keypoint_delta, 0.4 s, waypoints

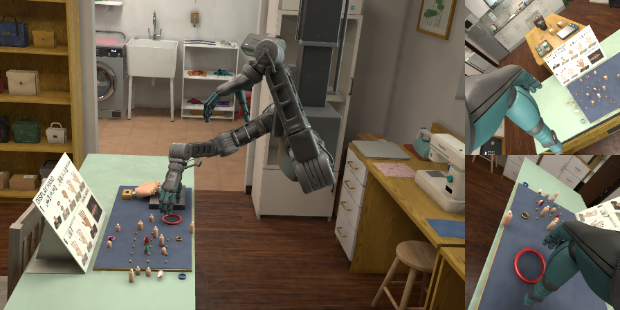R -175 911 1792, 0 100 -1, -26 -1 -97, 95, tips 15 -8 124, 21 102 125, 4 102 126, -12 103 122. L 14 418 1413, 0 100 0, 100 0 7, 96, tips 15 12 123, 21 -106 124, 4 -106 125, -13 -107 122. Base. Camera 980, 2 35 94, 100 -7 0

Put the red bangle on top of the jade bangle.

R503526486501501503498500494t500500500i500500500m500500500r500500500 L500500500500500501500500501 B500500500
